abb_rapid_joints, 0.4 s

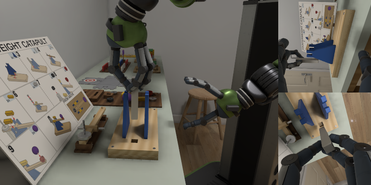R joints -29 32 61 -34 -90 -94, 607 16 935, -6 9 -99, -53 84 11, 0, tips 0 -8 144, 12 16 146, -12 1 144. L joints -26 -23 81 42 -15 -50, 394 8 838, 77 -64 -4, -3 2 -100, 126, tips 0 75 145, 12 -74 147, -12 -74 147. Torso joints 746. Base. Camera 868 399 1069, -56 -77 -31, -81 59 0
T_ROB_R: MoveAbsJ [-28.7,31.6,60.9,-33.7,-90.4,-94.2], vmax, fine, tool0;
T_ROB_R: g_MoveTo 0.0;
T_ROB_R: Set_thumb [0.0,-8.4,144.0];
T_ROB_R: Set_index [11.5,15.9,146.4];
T_ROB_R: Set_middle [-11.5,0.5,143.7];
T_ROB_L: MoveAbsJ [-26.5,-22.9,81.5,41.6,-15.1,-49.8], vmax, fine, tool0;
T_ROB_L: g_MoveTo 126.1;
T_ROB_L: Set_thumb [0.0,75.1,145.5];
T_ROB_L: Set_index [11.5,-74.1,146.5];
T_ROB_L: Set_middle [-11.5,-74.1,146.5];
Set_torso [746.2];
Set_base [0.0,0.0,0.0];

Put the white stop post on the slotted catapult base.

T_ROB_R: MoveAbsJ [-28.7,33.0,49.7,-34.0,-81.9,-88.5], vmax, fine, tool0;
T_ROB_R: Set_thumb [0.0,7.1,136.2];
T_ROB_R: Set_index [11.5,-8.0,135.5];
T_ROB_R: Set_middle [-11.5,-3.2,142.9];
T_ROB_L: MoveAbsJ [-26.5,-22.9,81.4,41.9,-15.2,-50.1], vmax, fine, tool0;
Set_base [-0.1,-0.1,0.0];
